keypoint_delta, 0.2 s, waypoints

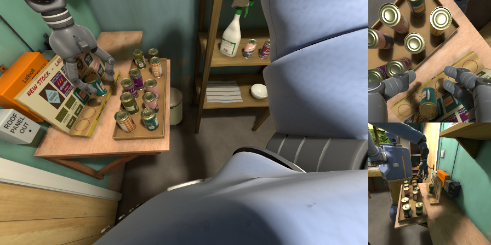R -304 346 397, 6 100 -6, -69 0 -72, 53, tips 0 -38 176, 15 37 178, -15 38 178. Base. Camera 500, 0 84 54, 100 0 0

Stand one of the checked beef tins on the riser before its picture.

R521507491525496453487496490t500500500i500500500m500500500
